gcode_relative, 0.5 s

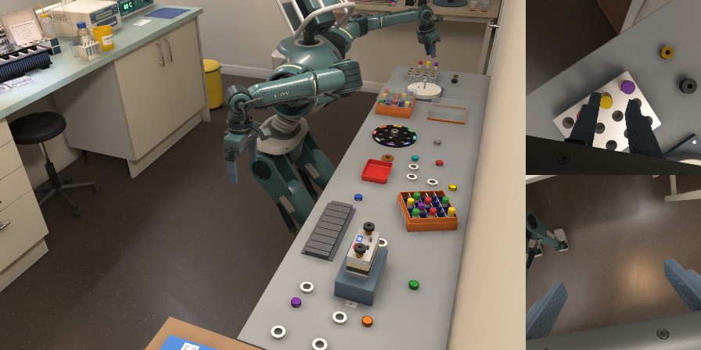R 57 -589 192, 0 0 -100, 0 -100 0, 110. L 364 736 106, 22 22 -95, 71 -71 0, 29. Base. Camera 622 -1583 915, -38 74 -55, 90 42 -5

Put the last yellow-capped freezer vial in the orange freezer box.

T2 G91 G1 X-6.9 Y2.5 Z-30.8 A0.0 B0.0 C0.5 S29.0
